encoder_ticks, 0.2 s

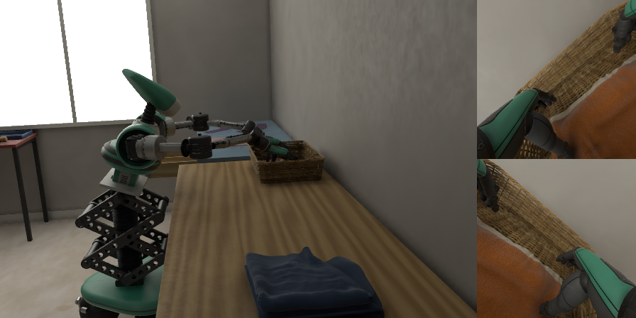R joints 112 28 -95 76 50 -56 60, 763 -86 826, 24 0 -97, 97 5 24, 91, tips 16 -4 124, 21 101 126, 4 103 125, -13 104 122, -27 100 105. L joints 110 34 -92 80 51 -54 57, 760 129 825, 24 0 -97, -97 4 -24, 96, tips 15 10 124, 21 -103 125, 4 -103 125, -13 -103 122, -28 -101 104. Torso joints 100. Base. Camera 439 -2140 1393, 5 97 -24, 100 -6 -4
3324,2364,968,2918,2620,1416,2736,91,16,-4,124,21,101,126,4,103,125,-13,104,122,-27,100,105,3304,2438,997,2954,2623,1428,2693,96,15,10,124,21,-103,125,4,-103,125,-13,-103,122,-28,-101,104,100,0,0,2048

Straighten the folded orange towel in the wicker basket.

3322,2375,968,2938,2612,1410,2746,93,15,-5,123,21,102,126,4,104,125,-13,104,122,-28,102,103,3305,2445,993,2967,2620,1427,2701,96,15,11,124,21,-104,125,4,-103,125,-13,-103,122,-27,-101,104,101,0,0,2048
